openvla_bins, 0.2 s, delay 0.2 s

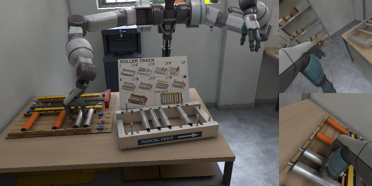R -328 127 1245, 23 88 40, -97 22 7, 20, tips 22 30 153, 22 87 155, 9 54 93. L 616 -271 1318, 5 91 42, -4 -42 91, 119, tips 21 14 152, 30 -130 154, 6 -130 154. Base. Camera 1512, -5 -91 -42

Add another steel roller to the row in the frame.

128 128 128 128 128 128 44 128 128 128 128 128 128 128 128 128 128 128 128 128 128 128 255 128 128 128 128 128 128 128 128 128 128 128 128
